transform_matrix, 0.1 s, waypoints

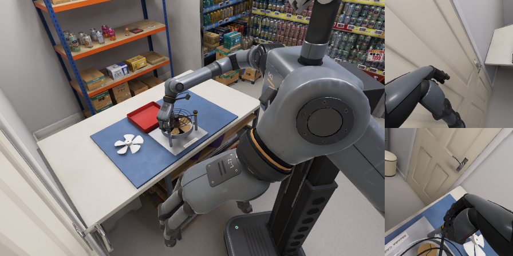R 507 -337 164, -1 0 -100, 61 79 -1, 15, tips 17 29 123, 25 58 124, 6 62 124, -13 42 58. L 428 417 615, 0 0 -100, -100 0 0, 96, tips 17 13 122, 29 -106 123, 6 -107 125, -18 -107 121. Base. Camera 459 601 946, -6 -76 -65, -99 13 -5
right matrix: -0.793 0.609 -0.014 0.507 0.609 0.793 -0.004 -0.337 0.009 -0.012 -1.000 0.164; gripper: 0.015; thumb: 0.017 0.029 0.123; index: 0.025 0.058 0.124; middle: 0.006 0.062 0.124; ring: -0.013 0.042 0.058
left matrix: 0.000 -1.000 0.001 0.428 -1.000 0.000 -0.001 0.417 0.001 -0.001 -1.000 0.615; gripper: 0.096; thumb: 0.017 0.013 0.122; index: 0.029 -0.106 0.123; middle: 0.006 -0.107 0.125; ring: -0.018 -0.107 0.121
base: 0.000 0.000 0.000

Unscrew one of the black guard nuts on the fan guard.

right matrix: -0.980 0.200 -0.013 0.507 0.200 0.980 0.002 -0.339 0.013 0.000 -1.000 0.164; gripper: 0.000; thumb: 0.018 0.045 0.118; index: 0.024 0.050 0.122; middle: 0.006 0.052 0.121; ring: -0.013 0.042 0.057
left matrix: 0.000 -1.000 0.000 0.429 -1.000 0.000 0.000 0.416 0.000 0.000 -1.000 0.615
